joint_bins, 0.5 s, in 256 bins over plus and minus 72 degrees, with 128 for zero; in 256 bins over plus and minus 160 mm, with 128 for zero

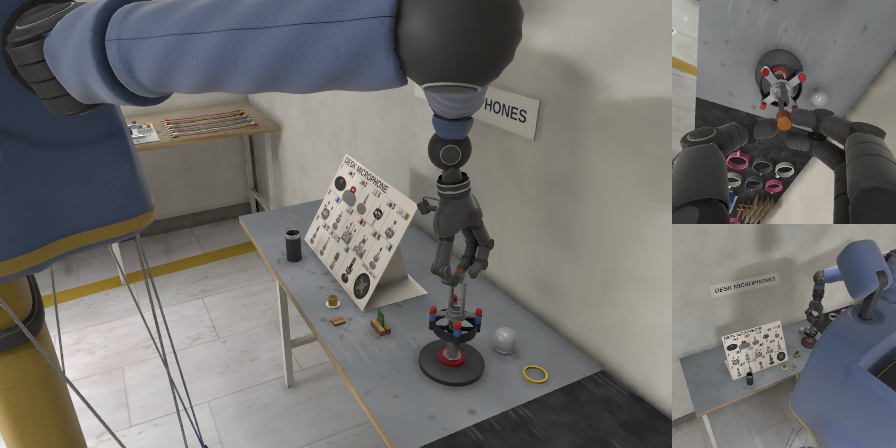R joints 109 66 -128 116 -71 -12 129, 640 -513 228, 10 -15 -98, 98 16 7, 10, tips 0 -18 159, 15 16 161, -15 13 159. Torso joints 872. Base. Camera -54 -1106 797, 49 74 -45, 82 -57 -3

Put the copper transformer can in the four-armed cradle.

126 127 128 128 129 127 128 11 128 128 128 128 128 128 128 128 128 128 128 128 128
